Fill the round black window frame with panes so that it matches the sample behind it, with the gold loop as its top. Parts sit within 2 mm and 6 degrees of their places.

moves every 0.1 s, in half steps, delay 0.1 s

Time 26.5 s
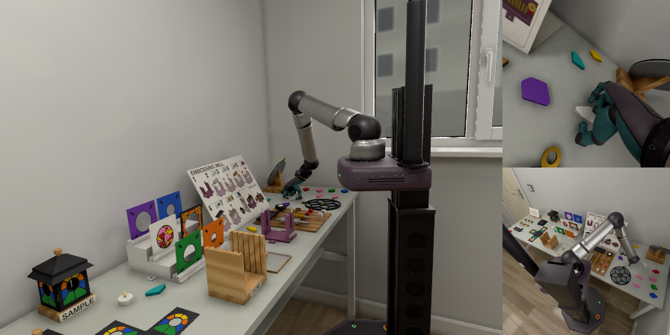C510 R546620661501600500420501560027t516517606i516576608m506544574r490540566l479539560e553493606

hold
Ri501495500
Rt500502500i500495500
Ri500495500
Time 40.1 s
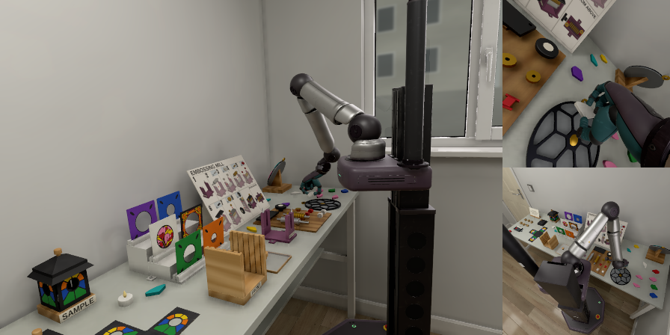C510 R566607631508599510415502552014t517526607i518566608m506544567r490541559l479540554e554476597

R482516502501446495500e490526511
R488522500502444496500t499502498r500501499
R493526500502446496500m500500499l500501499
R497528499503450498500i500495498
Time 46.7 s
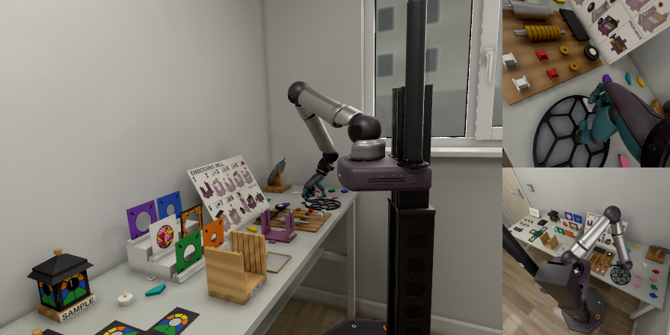C510 R570612625515599500401515503022t516521607i516573608m506544574r490540566l479539560e552484600

hold
hold
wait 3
R500476500508512505500
R495454503513522511500
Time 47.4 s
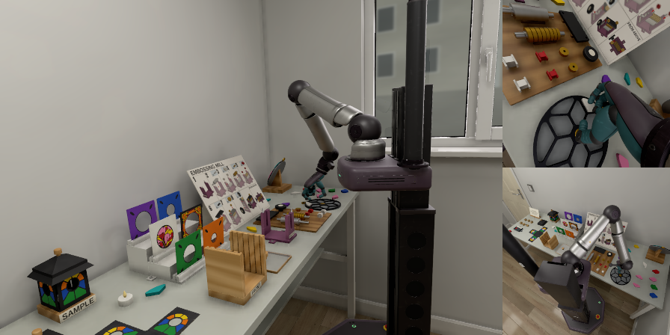C510 R570611625515599499401515503022t516521607i516573608m506544574r490540566l479539560e552483600

R476438515519534516500
R453440526521538520500
R429458541522540524500
R415476552521540527500
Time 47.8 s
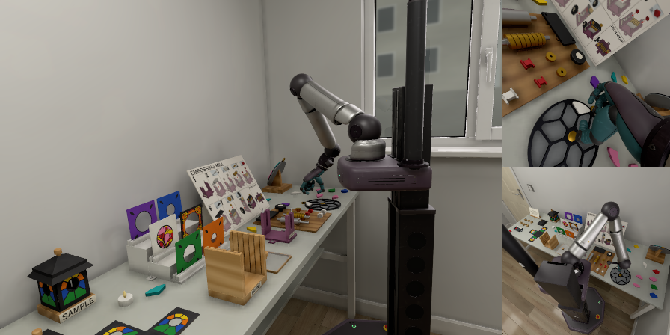C510 R567604627509599506402508518022t516521607i516573608m506544574r490540566l479539560e554476596

R407490559522540531500
R404496561518540533500e479520501
R402500562514538534500
R402500562507538531500
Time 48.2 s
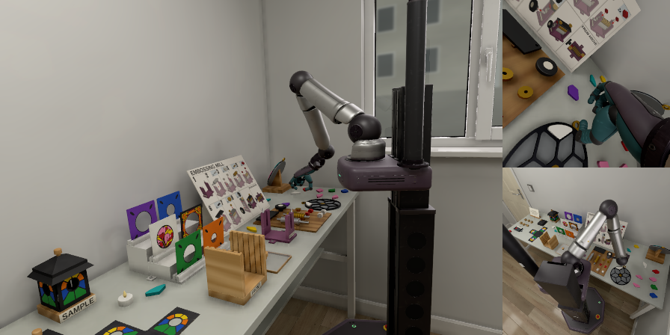C510 R553601636496599516408490538022t516521607i516573608m506544574r490540566l479539560e553474594

R400500563497538525500
R399498564489538521500
R397498565479538515500
R395498566473538509500
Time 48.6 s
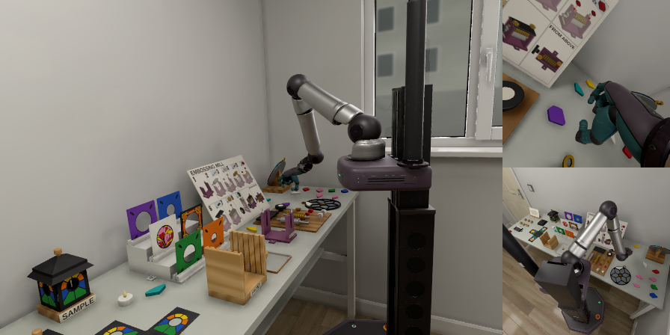C510 R537601646485597518420478555022t516521607i516573608m506544574r490540566l479539560e550477594

R396496568470540504500
R398498567471540502500
R410520560473542498500
R427544549475542497500
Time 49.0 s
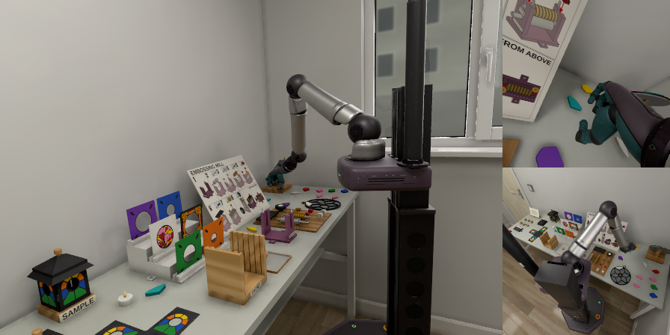C510 R521602656484599506434485573022t516521607i516573608m506544574r490540566l479539560e550477595

R453560534478542495500
R474562518481538495500
R488544507488528496500
R496526500493516497500
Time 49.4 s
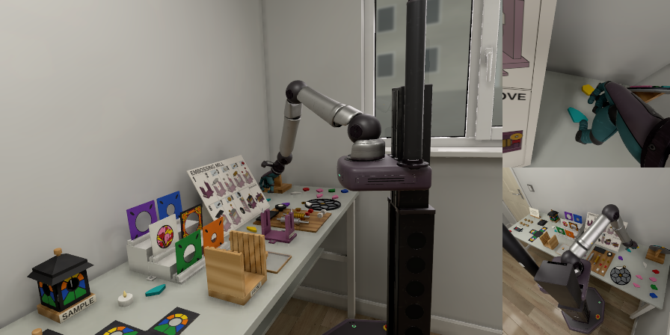C510 R512609662487599496451497587022t516521607i516573608m506544574r490540566l479539560e549484599

hold
hold
hold
hold
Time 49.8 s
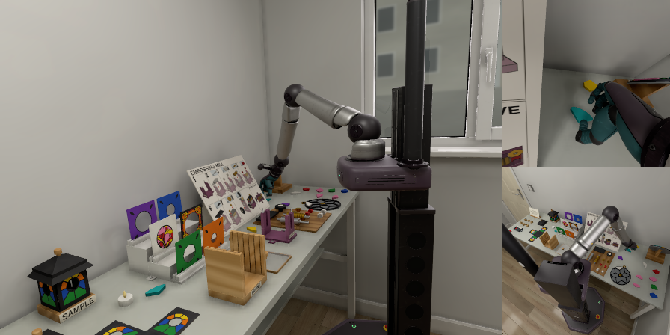C510 R511613662488599494457500590022t516521607i516573608m506544574r490540566l479539560e548487599

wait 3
R503512501
R504526502498500501500
R504536502
R503536501
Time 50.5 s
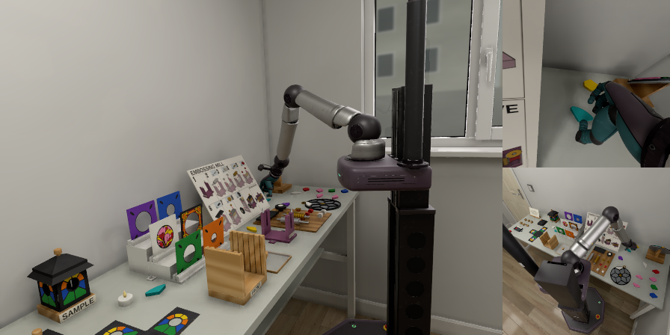C510 R511614662488599494457500590022t516521607i516573608m506544574r490540566l479539560e547488599

R502530499
R502520499
hold
hold
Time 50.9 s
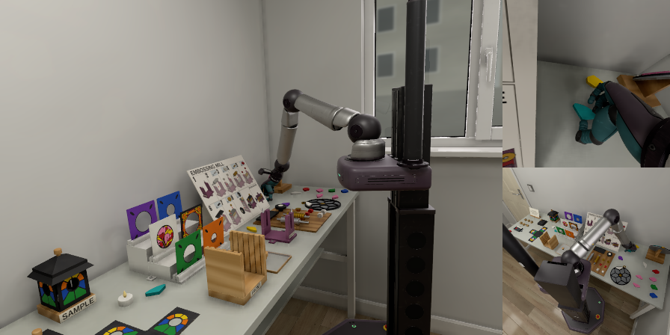C510 R511619663487599494457500590022t516521607i516573608m506544574r490540566l479539560e546492601

hold
Rt501505500i501495500
hold
Ri501495500
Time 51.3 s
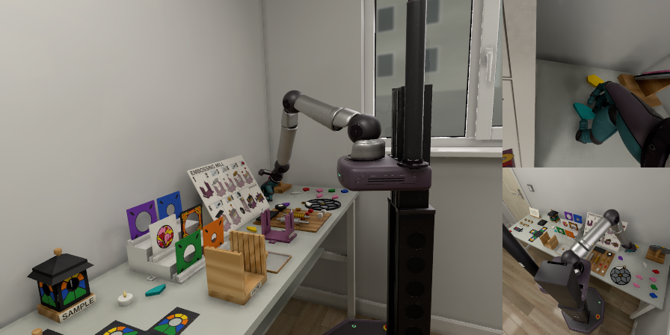C510 R511620663487599494457500590019t517523607i517570608m506544574r490540566l479539560e546493601

Ri500495500
Rt500501499i500495500
Ri500499500
Ri500499499l500500499
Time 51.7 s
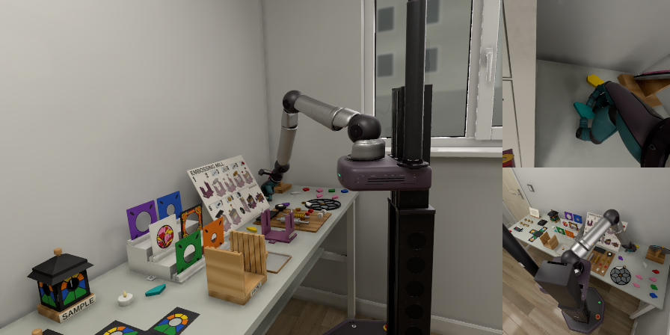C510 R511620663487599494457500590014t517525607i517566608m506544574r490540566l479539560e546493601

Rt500502499i501497498m500500497r500500498l500500498
Rr500500497l500500497
Rt500504499i501495499m500500497
Rt500505498i501494498m500500497r500500497l501501497
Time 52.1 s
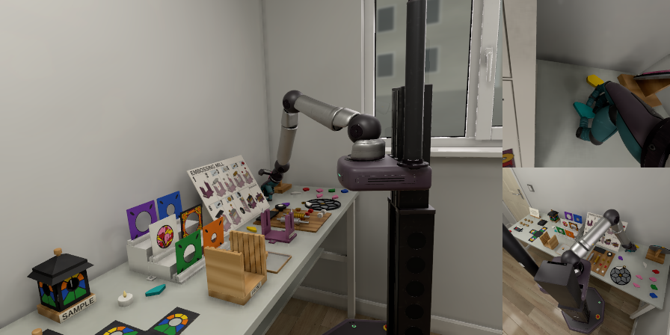C510 R511620663487599494457500590014t517526606i518566607m506544571r490540564l479539557e546493601

Ri501493498m500500497r500500497
Rt500503498i501495498m500500497l501501498
Rt500501499i500496499m500500497r500500497l500500498
Rr499501498l500501498
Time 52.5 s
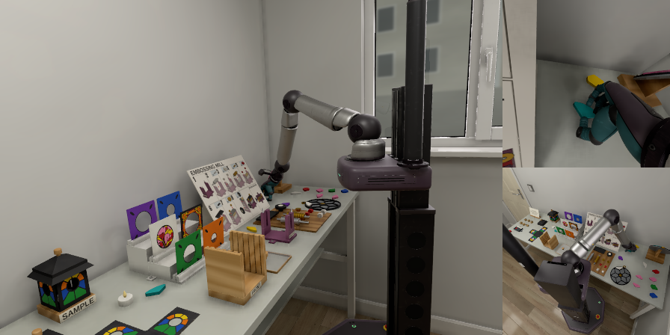C510 R511620663487599494457500590013t518526607i518566608m506544568r491540561l479540555e546493601

Ri500497499r500501499l500501499
Rt500501500i501499500m500500501r500500501l500500501
Rt500499500i501501500
Rt500497500i500503500
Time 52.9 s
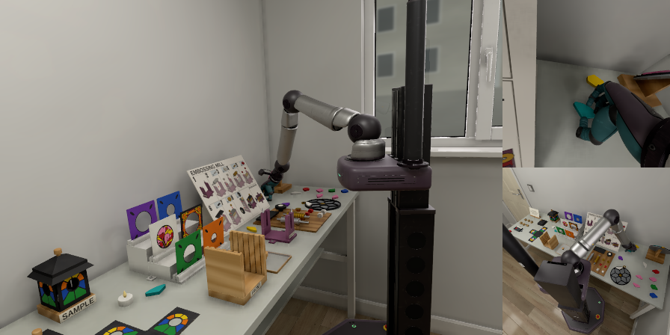C510 R511620663487599494457500590013t518526607i518566608m506544567r491541560l479541554e546493601

hold
Rt500499500
Rt499500500i499501500m500500503r500500502l501499502
R498498497m500500505r500499503l501498503
Rm500500505
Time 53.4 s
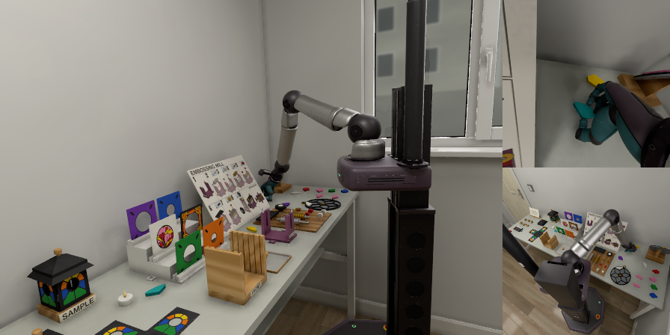C510 R511620663487599494457500590017t518524607i517569608m506544568r491540561l479540555e546493601

Rm500500504r500500502l500500502
R498498497r500500502
Rt501505500i501495500r499501503l500501502
Rl500500502
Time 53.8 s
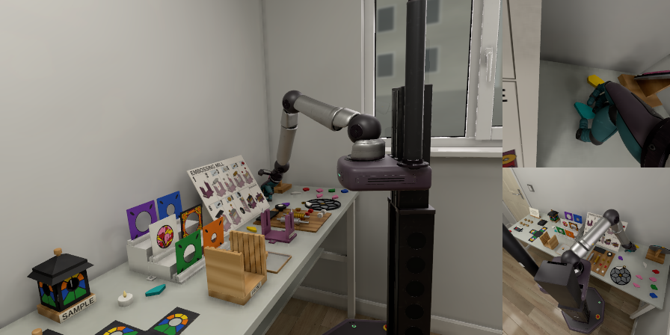C510 R511620663487599494457500590017t517524607i517569608m506543574r491540564l479539558e546493600

Ri500495500
R502498499t500500499i500499499
Rt500502498i501497498m500500499r500500498l500500499
Rt500505497i501494497m500500497r500500497l501500497
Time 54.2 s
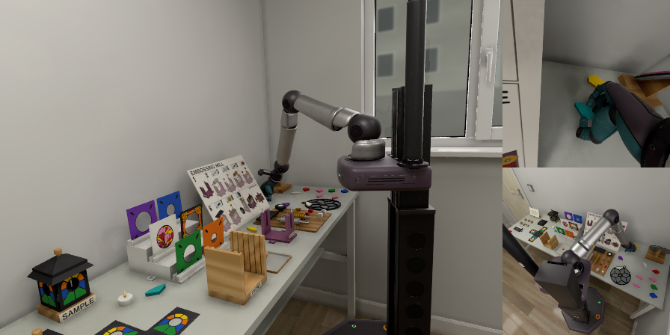C510 R511620662487599494457500590013t518526607i517566608m506543574r490540566l479539560e545493600

Ri501495498
Rt500506498i501493498m500500497r500500497l501501497
Rm500500497r500500497
Rm500500497l500500498
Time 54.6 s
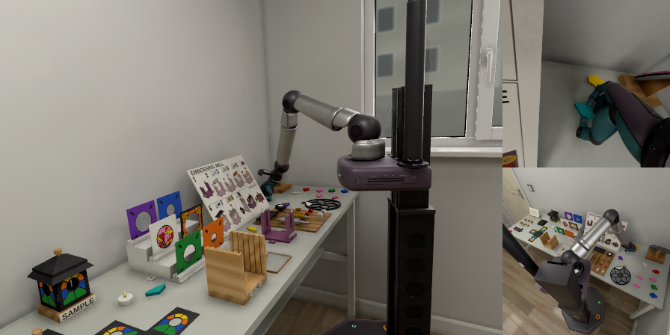C510 R511620662487599494457500590013t518527607i518566608m506544571r490540563l479539557e545493600

Rm500500497r500500497l500500498
hold
Rm500500497r500501497l500501498
R502496499
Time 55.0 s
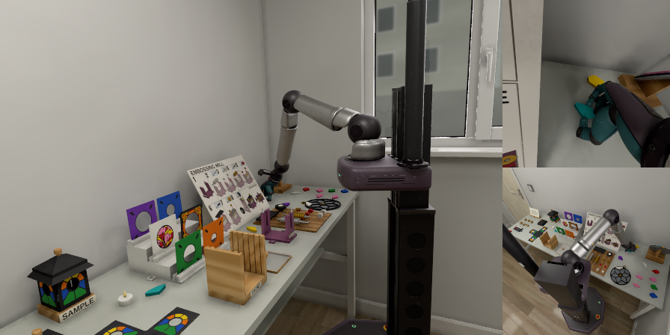C510 R511620663487599494457500590013t518526607i518566608m506544567r490540560l479540554e545493600

R502482499m500500497r500501498l500501498
R503460498501500502500
R510428494510500505500
R523406488522498510500m500501499r500501499l500501499e460444426
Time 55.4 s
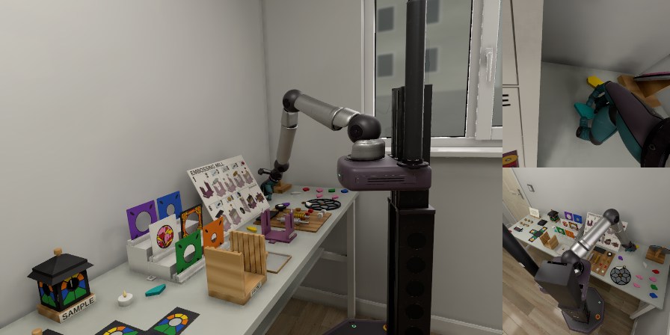C510 R511618663487599494457500590013t518526607i518566608m506544564r490541557l478541552e546491600

R552406478533498512500
R582422469540498515500
R614448463544500515500
R632472459547500511500
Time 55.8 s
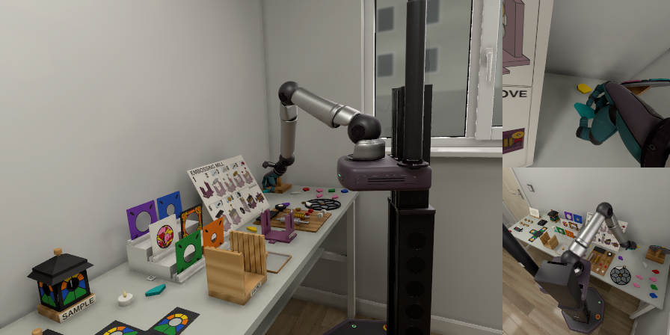C510 R516606660482598506457486589014t518527607i518566608m506545563r490542556l478542551e540484589

R643486457544502506500
R646494455538502500500
R644496456523502491500e492540517
R644498459507502481500
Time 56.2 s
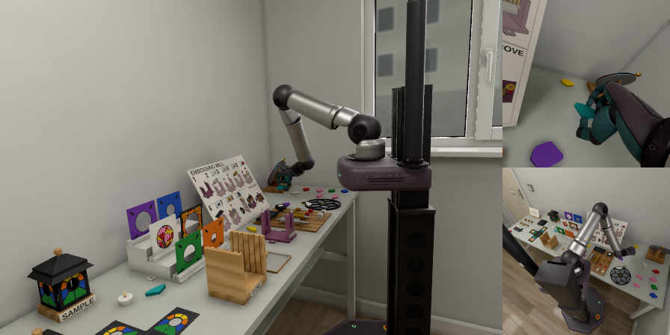C510 R536602655477593528458465584014t518527607i518566608m506545563r490542556l478542551e534488585

R642498460489502474500
R637502463475502471500
R626524468465500470500
R605550473459500471500
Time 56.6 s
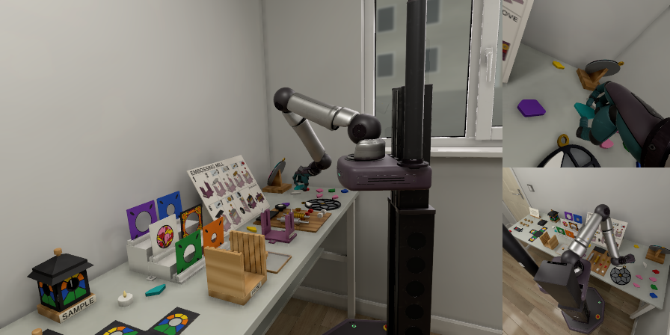C510 R558602649488595528455470584014t518526607i518566608m506545563r490542556l478542551e536489589

R571566482457498475500e527512537
R540566492458498477500e522512529
R520546497469498484500
hold
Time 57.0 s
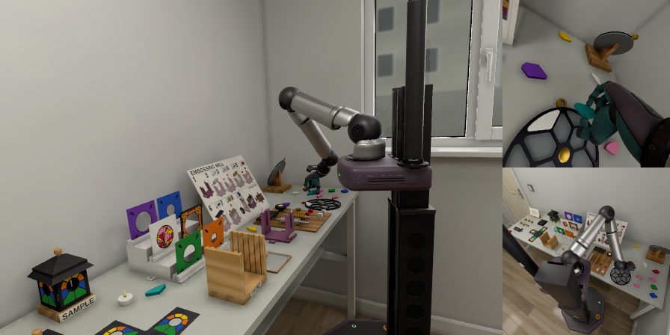C510 R571610645501600507452495588014t518527607i518566608m506545563r490542556l478542551e541490595

R504508500
hold
hold
hold
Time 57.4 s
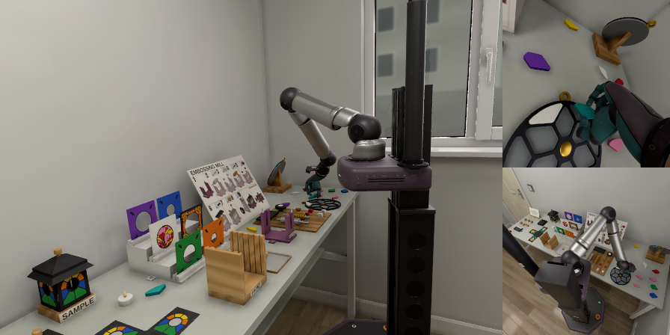C510 R572614645505600499452504588014t518527607i518566608m506545563r490542556l478542551e542490596

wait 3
R506508499499502498500
R508514498499504498500
R508520498
R503518498
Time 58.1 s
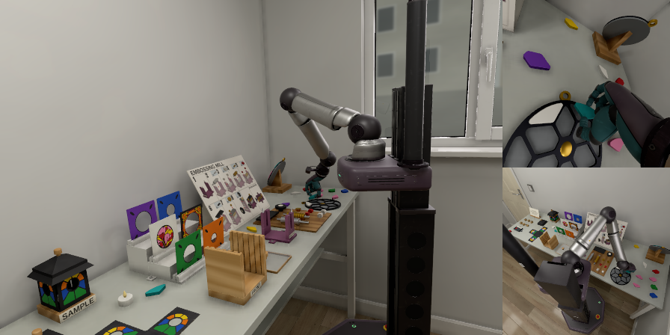C510 R573615645506600498452504588014t518527607i518566608m506545563r490542556l478542551e542491596

R499514498
R493508497
R492504495499500503500
R492502495499500505500
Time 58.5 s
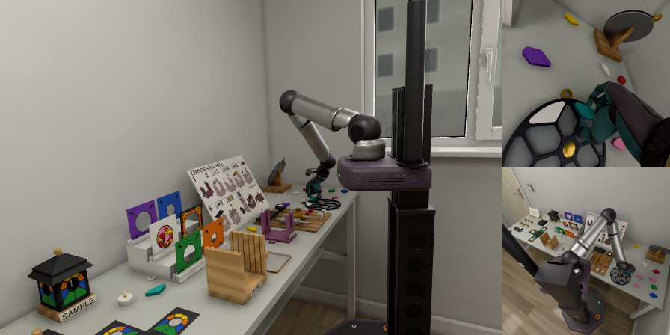C510 R573617645506600498453505588014t518527607i518566608m506545563r490542556l478542551e542493597

R496502498496500512500
R502504499494500520500
R504506500491500527500
R504508500490500530500
